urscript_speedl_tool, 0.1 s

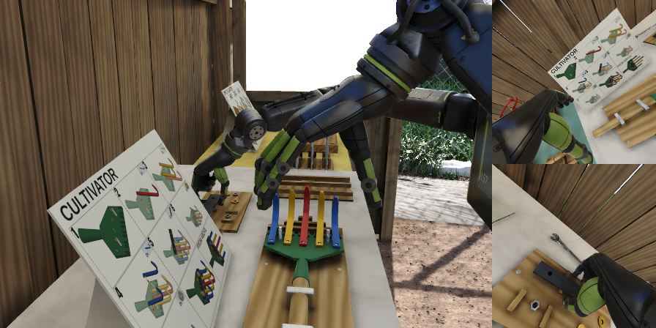R -95 417 1090, 0 100 -1, -99 0 13, 25, tips 15 19 124, 15 75 126, 7 44 75, -10 41 66, -21 39 60. L 82 178 479, 0 100 0, 99 0 -16, 96, tips 15 12 123, 21 -106 124, 4 -106 125, -13 -107 122, -28 -104 102. Base. Camera 451, 0 28 96, 100 1 0

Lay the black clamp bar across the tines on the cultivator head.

speedl(in_tool([0.001, 0.001, 0.016, 0.00, 0.00, 0.00]), a=5) # right
rq_move(187) # right
set_thumb([0.000, 0.000, 0.000]) # right
set_index([0.000, 0.000, 0.000]) # right
set_middle([0.000, 0.000, 0.000]) # right
set_ring([0.000, 0.000, 0.000]) # right
set_little([0.000, 0.000, 0.000]) # right
speedl(in_tool([0.000, 0.000, 0.000, 0.00, 0.00, 0.00]), a=5) # left
rq_move(0) # left
set_thumb([0.000, 0.000, 0.000]) # left
set_index([0.000, 0.000, 0.000]) # left
set_middle([0.000, 0.000, 0.000]) # left
set_ring([0.000, 0.000, 0.000]) # left
set_little([0.000, 0.000, 0.000]) # left
set_base([0.000, 0.000, 0.00])
